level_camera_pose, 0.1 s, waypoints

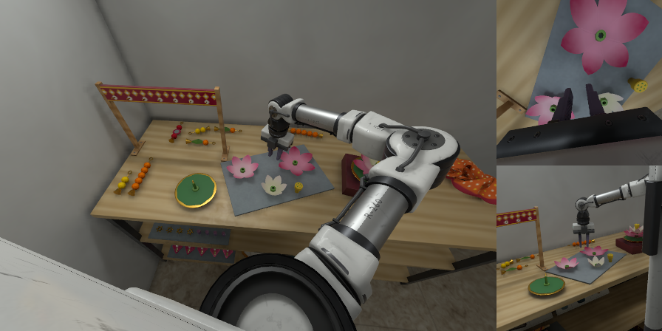R 106 559 526, 2 100 3, 83 0 -56, 26. Base. Camera 661, 0 77 64, 100 0 0
R526640381502600503583500444026 B500500500

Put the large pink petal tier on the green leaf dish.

R544641387501600501570500429026
